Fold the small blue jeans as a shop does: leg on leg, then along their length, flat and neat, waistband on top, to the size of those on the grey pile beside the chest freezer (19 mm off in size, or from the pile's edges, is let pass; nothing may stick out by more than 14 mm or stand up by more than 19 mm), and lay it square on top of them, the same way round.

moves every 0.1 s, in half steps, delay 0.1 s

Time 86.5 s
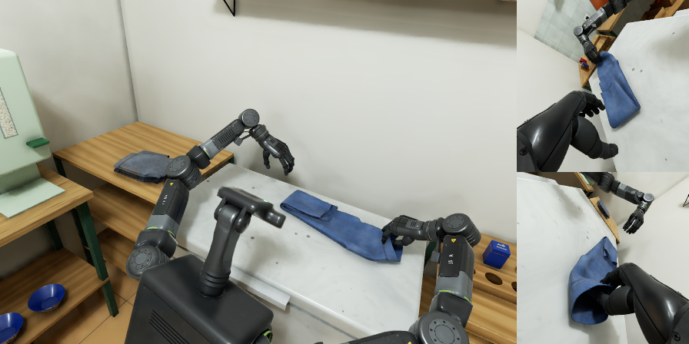C531 R618667430499594534419479555000t520549620i522563627m504555624r487552622l472554609e603650341 L527646501523596517418510557069t515496625i521411625m504411625r487410622l473409608e443638469

R489466505496502493500
R496480501
hold
hold
hold
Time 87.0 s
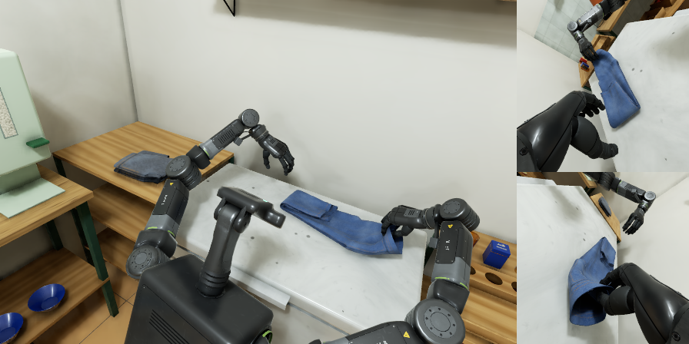C531 R617660431503595531419484557000t520549621i522563627m504555624r487552622l472554609e601646344 L527646501523596517418510557069t515496625i521411625m504411625r487410622l473409608e443638469

R491486501 L487498502
R486474505501500497500 L473498506
R477458513498500494500 L460500512
R471448517497500492500 L454500517e477500501
R461440524496500491500 L449500518
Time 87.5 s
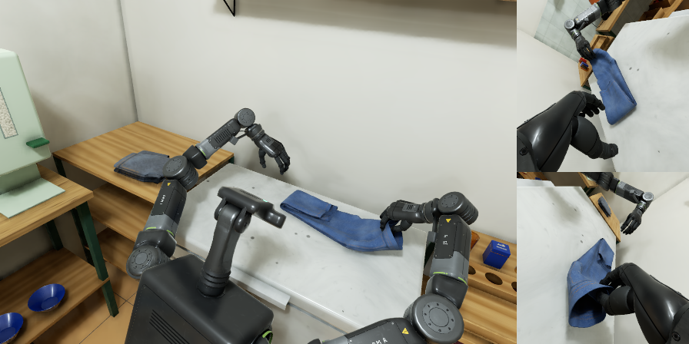C531 R614655433505595530419486556000t520549621i522563627m504555624r487552622l472554609e600643345 L522647503523596517418510557070t515496625i521411625m504411625r487410622l473409608e440638470

R455436526497500488500 L445500518
R443436534497500488500 L443502519
R436438541498500487500m501490495 L442502522
R428442547498500487500t502531479 L442500522
R422448548498500487500 L443500519
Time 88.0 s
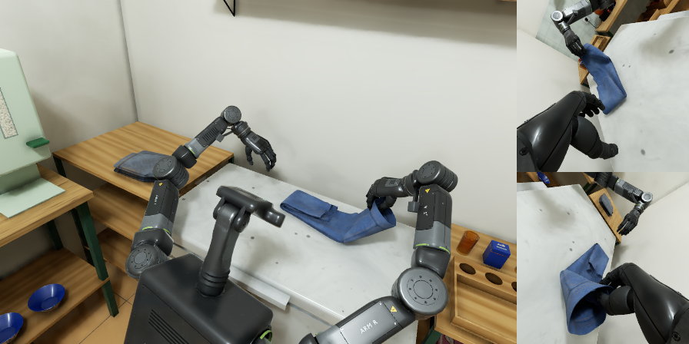C531 R602640441514595528418496557000t520549621i522563627m504555624r487552622l472554609e593633354 L509647508523596517418510557070t515496625i521411625m504411625r487410622l473409608e432640470

R417458552498500487500r500499500 L448500516
R414470556499500484500 L452500515
R411482558499500484500 L461500514
R409490559497500485500 L467500512e492496496
R410500556497500485500 L481498503
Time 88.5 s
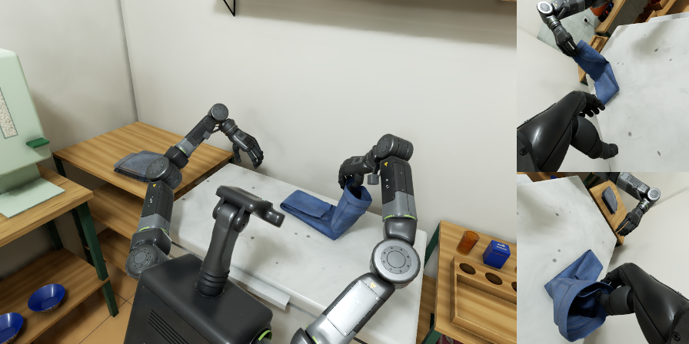C531 R581632455526593526418507556000t520549621i523563627m504554624r487552622l472554609e582624365 L497648513523596517418510557070t515496625i521411625m504411625r487410622l473409608e426641470

R410512556497500485500 L492496498
R412524555497500485500
R418534553495500486500
R423544550495500486500
R428552547495498486500
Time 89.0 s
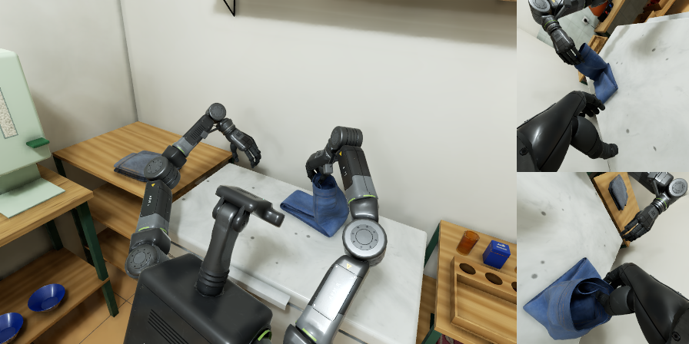C531 R560638469538590522420520556000t520549621i523563627m504554624r487551622l472554609e568621377 L495648513523596516418510557070t515496625i521411625m504411625r487410622l473409608e425640470

R435556539494498487500
R446554534493500490500
R459546525496500493500
R470538516498500494500
R485522506
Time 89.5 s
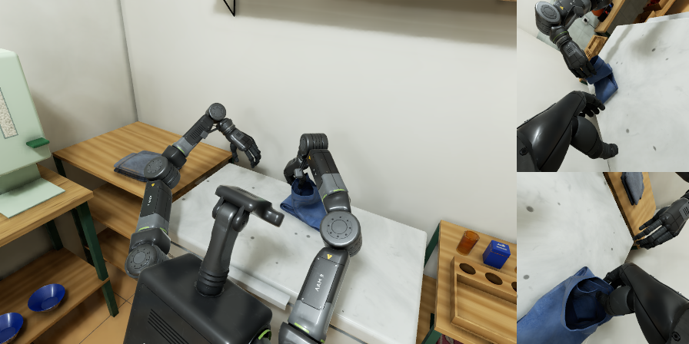C531 R547651479545587518421530554000t520549621i523562627m504554624r487551622l472554609e558624387 L495648514523596516418510556070t515496625i521411625m504411625r487410622l473409608e425640470

R494506499l500499500
hold
hold
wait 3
R503498493e495496503
hold
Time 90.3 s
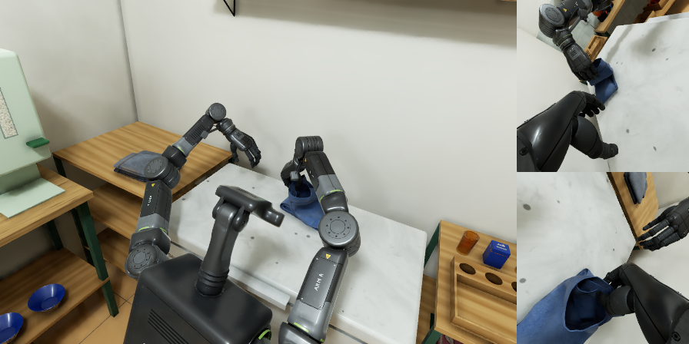C531 R546653480546587518422531554000t520549621i523562627m504554624r487551622l472553609e558625388 L495648513523596516418510557070t515496625i521411625m504411625r487410622l473409608e425640470

R501496494500500500500
L501496494
L502498496
hold
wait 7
R494506499498500497500
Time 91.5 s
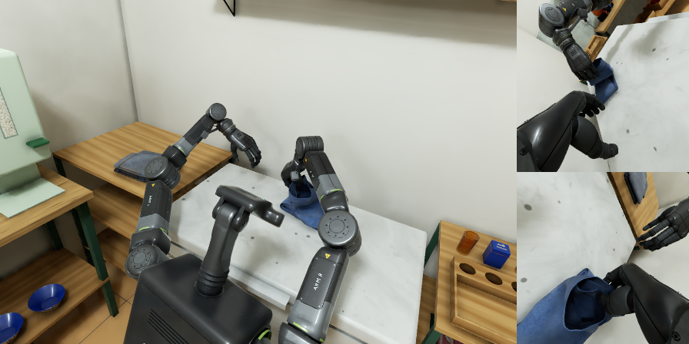C531 R546653479546587518422531554000t520549621i523562627m504554624r487551622l472553609e558624387 L496648513523596516418510557070t515496625i521411625m504411625r487410622l473409608e425641470

R488516503497500495500
R480528506494500492500e481524522
R480534506496500491500e487526523
R480538506495500489500
R482538505497498488500
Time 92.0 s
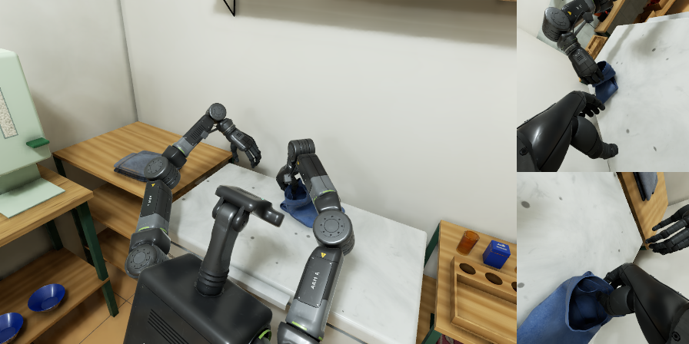C531 R543659481551585515423537553000t520549621i523562627m504554624r487551622l472553609e555627391 L495648513523596516418510557070t515496625i521411625m504411625r487410622l473409608e425641470

R483534504497498488500
R487530502498498489500e487522521 L499496496
R490524500497500492500e490522517
R494520499497500495500e490520517
hold
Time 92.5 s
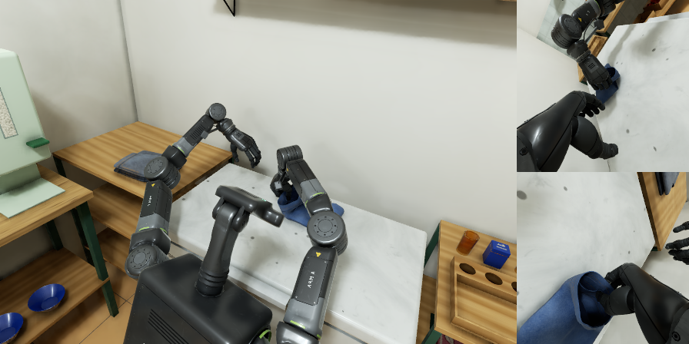C531 R539667483558580513426545551000t520549621i523562627m504554624r487551622l472553609e552631394 L495648513523596516418510556070t515496625i521411625m504411625r487410622l473409608e425641470

R498500497499500498500
hold
R501500497
hold
hold
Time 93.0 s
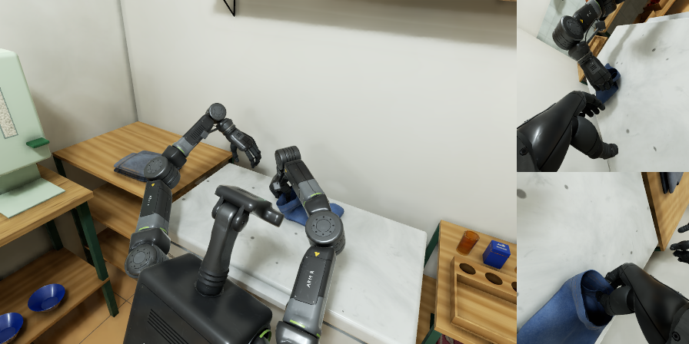C531 R539668483559580512427546550000t520549621i523562627m504554624r487551622l472553609e552632395 L495648513523596516418510557070t515496625i521411625m504411625r487410622l473409608e425640470

hold
R498496497502500499500
R493494497t500523487i497475490m501494497r500501500l500502500
R492494498506498501500t497502499i498489496m501503500r500508500l500507500
R490494500508496502500t496489503i500494498m500504501r500507500
R488492501511496502500t495480504i502501499m500510501r500508499l500510500
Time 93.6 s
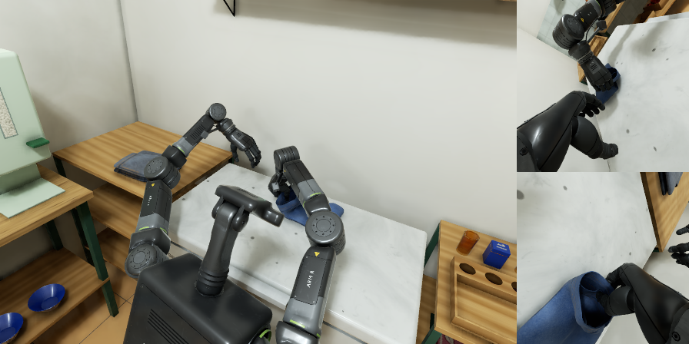C531 R538667483559580514426545551000t520548621i520563627m504555624r487556622l472557609e552631395 L495648513523596516418510557070t515496625i521411625m504411625r487410622l473409608e425640470

R483492504511496502500t495484503i500497499m500505501r500503500l500504500
R481492508508498502500t497484501i500505499m500507500r500507500l500507500
R479492512t499496500i500502500m500502500r500503500l500502500
R476490514505500504500t500495500i500507500m500506500r500508500l500507500
R475488512506500508500t501500500i500503500m500503500r500504500l500504500
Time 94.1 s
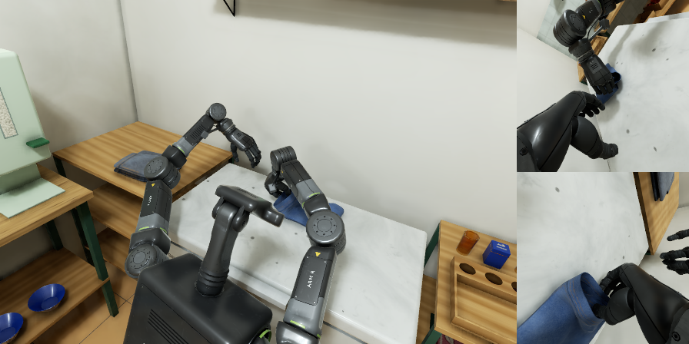C531 R533666486557579520425541552023t514527624i521564625m504565625r487564622l472566609e552631394 L495648513523596517418510557070t515496625i521411625m504411625r487410622l473409608e425640470

R481482511508500512500t501495500i500507500m500507500r500508500l500508500
R484476508509500513500t500499500i500502500m500502500r500502500l500502500
R489464505510500515500t500494500i500507500m500506500r500506500l500506500
R496452501511500517500t500498500i500502500m500502500r500502500l500502500
R509440492512500518500t500493500i500507500m500507500r500507500l500507500
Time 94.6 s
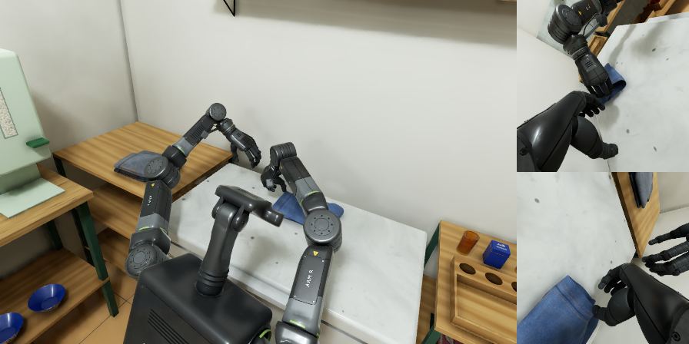C531 R529661489549583526421529554035t515522624i521572625m504572625r487573622l472575609e550631395 L495648513523596516418510557070t515496625i521411625m504411625r487410622l473409608e425640470

R524432482509500520500t500498500i500502500m500502500r500502500l500502500
R546432471502502521500t500493500i500506500m500506500r500506500l501506500
R562442463496504522500t500498500i500501500m500501500r500501500l501501500
R578456455495502525500t500493500i500506500m500506500r500506500l500506500
R592466447498502526500t500498500i500502500m500501500r500502500l500502500
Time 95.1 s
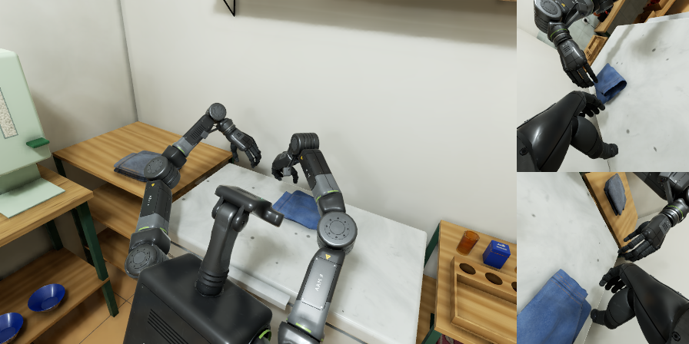C531 R537646484534590528418513556047t515516624i521578625m504578625r487579622l473580609e556627390 L495648513523596517418510557070t515496625i521411625m504411625r487410622l473409608e425640470

R602478441498500523500t500493500i500507500m500506500r500507500l500506500
R606488438500500522500t500498500i500502500m500502500r500502500l500501500
R606496438499500520500t500493500i500506500m500507500r500506500l500506499
R601502442498500518500t500494500i500506500m500506500r500506500l501504500
R593504444498500516500
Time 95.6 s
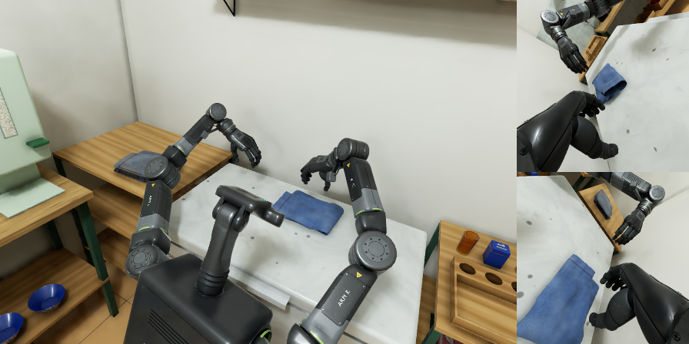C531 R562643470516595527418498556062t515508625i521585625m504586625r487586622l472588609e576631379 L496648513523596517418510557070t515496625i521411625m504411625r487410622l473409608e425640470

R582504450498500516500l500502500
R566504458500500510500m500501500
R549504469500500507500
R527502482499500503500
R510498490
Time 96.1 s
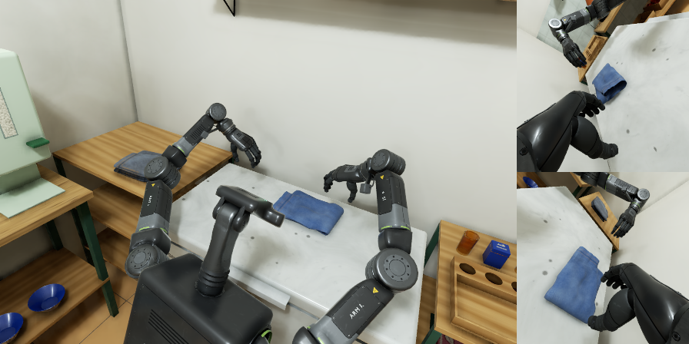C531 R579644461507596527418490556069t514505625i521589625m504589625r487590622l472591608e586636370 L495648513523596517418510557070t515496625i521411625m504411625r487410622l473409608e425640470

hold
hold
hold
R501506497501500502500t501505500i500494500m500494500r500495500l500493501 L513504491497500499500t500501500r500502500l500501500
R502516499501500504500t501511500i500488500m500489500r500489500 L528510484494500499500t500492500i499505500m500503500
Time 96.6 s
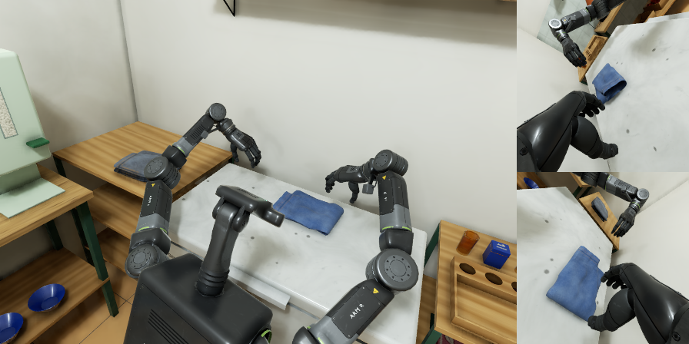C531 R579644460507596527418490556069t515505625i521589625m504589625r487590622l472591608e586636370 L495648513523596516418510556070t515496625i521411625m504411625r487410622l473409609e425640470

R504524499502500506500t500501500i500499500m501500500r500494500 L542516476492502498500t500500499i500502500m500502500
R506526501503500508500t500512499i500494500m500497499r500494500l500495500 L548518475492502498500t500494500i500504500m500503500
R504530502504500509500t500501500i500497500m500497500r500498500l500498500 L553522471490502500500t500502500i500499500m501500500
R502532503504500509500t500503500i500495500r500497500l500497500 L559524470489502498500
R506536501504500509500t500502500m500499500l500498500 L562526467489502498500m500499500
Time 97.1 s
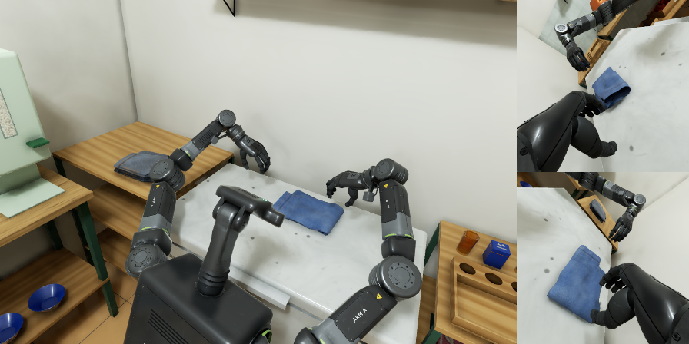C531 R580651462501596528419484556049t515515624i521579625m504580625r487580622l472582609e589641369 L507653508524597509419515557063t515492625i521414625m504413625r487412622l473410609e429643471

R506538501505500511500t501520497i499490499m500496499 L565528468488502496500e535516505
R504538502505498511500t500501500i500499500m500498500 L564528466488502496500e538514506
R505538504505498511500i500502500 L566530465486502497500e541516504
R505534504504500509500 L564526466489502498500
R504536502504500509500 L559526470489500498500
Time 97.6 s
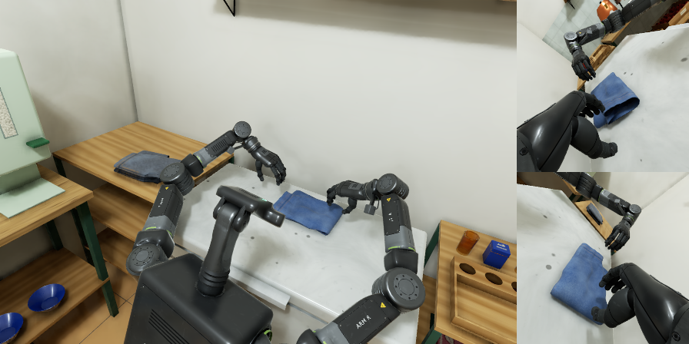C531 R581660463492594532420475555043t515518624i521576625m504578625r487578622l472580609e593649367 L523660500526596498420523556065t515493625i521413625m504413625r487412622l473410609e436647473

R504532502504500509500 L556524472489500498500
R502528503504500509500 L550522474489502498500
R501524502503500508500 L542518476492502498500
R500520500 L534514482493500497500
R502510499501500502500 L521508488
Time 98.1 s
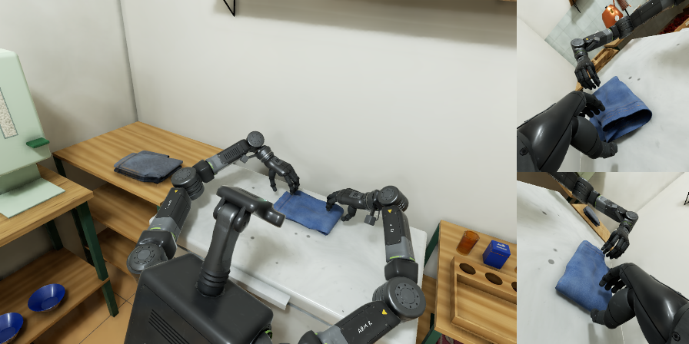C531 R582668464485593534422467554046t515517624i521577625m504578625r487578622l472580609e595656366 L536666494527596489421528555065t515493625i521413625m504413625r487412622l473410609e445651473

R499502498
hold
R498498497
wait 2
R499498498
R497498499
L496498498
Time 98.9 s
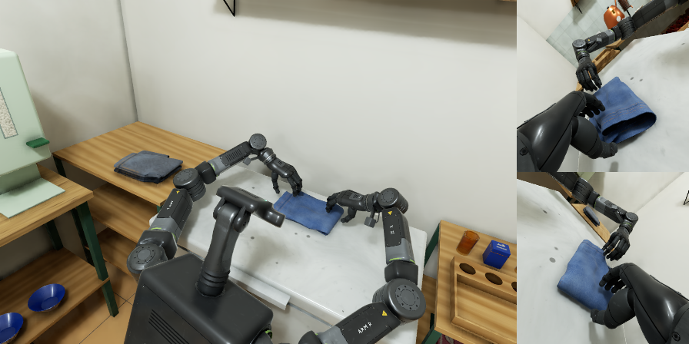C531 R582669464485593535423467554046t515517624i521577625m504578625r487578622l472580609e595657366 L538667493528595488421530554065t515493625i521413625m504413625r487412622l473410609e447652473

hold
hold
hold
L498494494500494500500t500499500i500503500m500503500r500502500l500505501
L496490491500486500500t500493500i500508500m500508500r500508500l500511501
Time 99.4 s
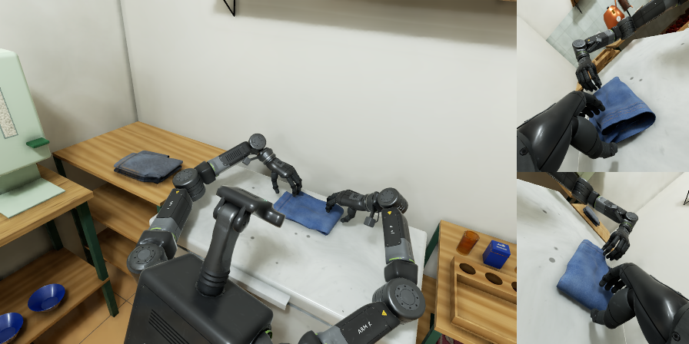C531 R582670465485593535423467554046t515517624i521577625m504578625r487578622l472580609e595657366 L537667493528595488421530554065t515493625i521413625m504413625r487412622l473410609e446652473

L494486487500480500500t500490500i500512500m500512500r500511500l500513500e465490502
L494486487498476501500t500490500i500512500m500512500r500512500l500511500
L494486485498474501500t500490500i500507500m500507500r500511500l500503500
L496488483498472501500t500491500i500505500m500505500r500506499l500504500
L495486482500468500500t500497499i500504499m500502499r500504499
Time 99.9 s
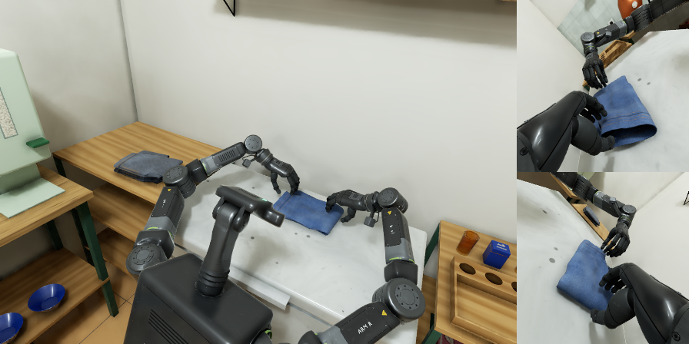C531 R582669465485593535422467554046t515517624i521577625m504578625r487578622l472580609e595657366 L536665490529595493412529538038t515480625i521428625m504427626r487428622l473425609e438650473

L494484480500466500500t501483495i500512497m500508498r500501500
L492486481500464500500t500496499i500502500m500501500
L494486480499464498500t501485496i500506499m500503499e463474491
L494488480497462499500t499507502i500495501m500498501e465466487
L494492477498460501500i500496501e471466486
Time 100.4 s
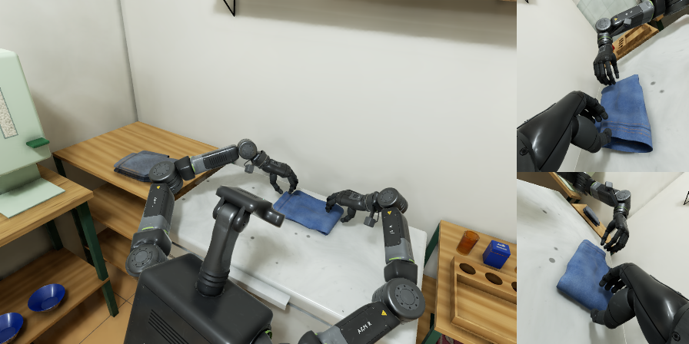C531 R581670465485593535422467554046t515517624i521577625m504578625r487578622l472580609e595657366 L535662487530595501405530510016t516466622i521436624m504432624r487430622l473428609e427646472

L493492476500460500500e475466485
L493498476499460498500e480466485
L493498478497458499500
L493500478497458499500
L494506477498458501500
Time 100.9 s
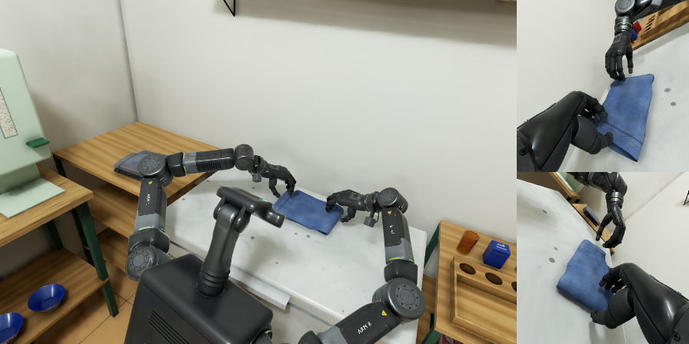C531 R582669465485593535422467554046t515517624i521577625m504578625r487578622l472580609e595657366 L534662482528595510407530477029t514475624i521431625m504431625r487430622l473428609e420637468

L494510477497460499500
L495510479497462499500
L495512479499462498500
L497514481500462500500
L495514482500464500500e528474491
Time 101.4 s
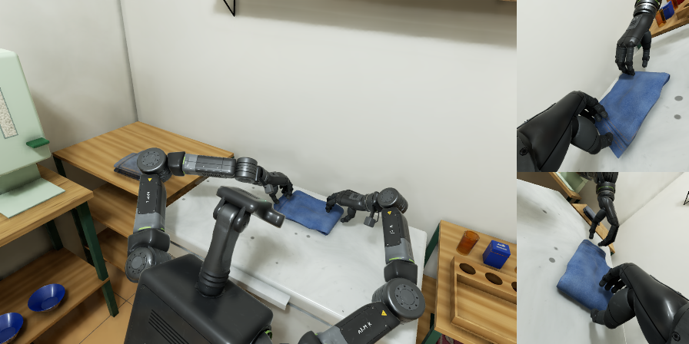C531 R582670465485593535422467554046t515517624i521577625m504578625r487578622l472580609e595657366 L532665477524596518420530447029t514475624i521431625m504431625r487430622l473428609e421630465

L495512482499468498500e528476491
L496512483499470498500
L497514485499472498500
L497514488500474500500e534496501
L497512488500478500500e531506506
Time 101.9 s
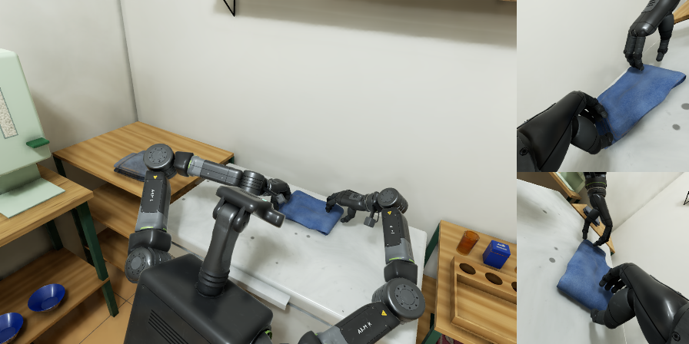C531 R582670465485593535423467554046t515517624i521577625m504578625r487578622l472580609e595657366 L531669474520595523438530428029t514475624i521431625m504431625r487430622l473428609e428624463

L497508488500482500500e528508505
L497506492498488501500e519506504
hold
hold
hold
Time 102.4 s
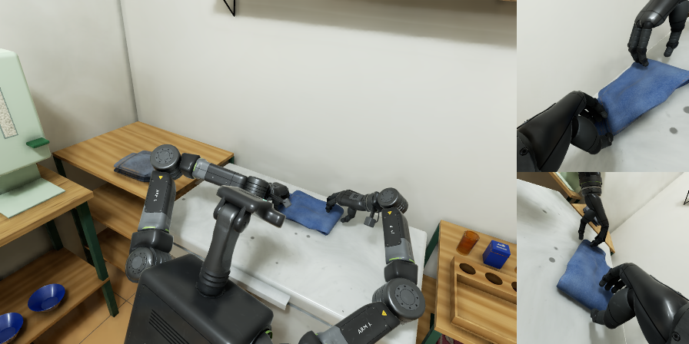C531 R582669465485593535423467554046t515517624i521577625m504578625r487578622l472580609e595657366 L531671473517596524446529421029t514475624i521431625m504431625r487430622l473428609e433625463

hold
L499502498503500498500
L499506496505500497500
L498510494507500496500
L497512495508500494500
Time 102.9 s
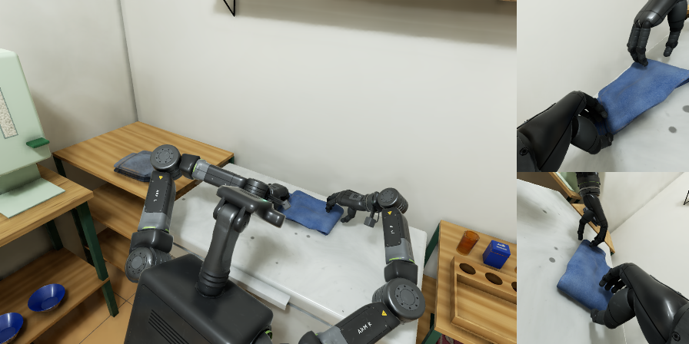C531 R582670465485593535423467554046t515517624i521577625m504578625r487578622l472580609e595657366 L531672472518595526446532422029t514475624i521431625m504431625r487430622l473428609e433625464

L497516495508500494500
L498516497508500494500
L499514496508500494500
L499508496507500496500t501498500i500502500m500502500r500502500l500502500
L499504496t501496500m500501500r500507500l500506500
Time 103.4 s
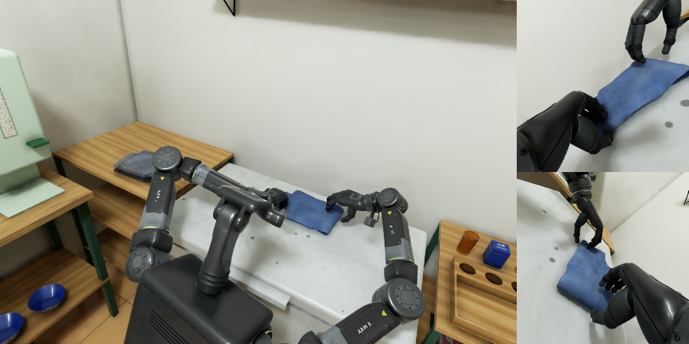C531 R582670465485593535423467554046t515517624i521577625m504578625r487578622l472580609e595657366 L531675472522592533448540424029t514475624i521431625m504431625r487430622l473428609e433627465

L500502500t500498500i500502500m500502500r500502500l500502500
L501502502t500499500r500505500l500505500
L502500503t500495499i500504499m500503499r500504500l500504500
L502500503t500497500i500503500m500504500r500502500l500502500
Li500502500m500501500r500502500l500502500
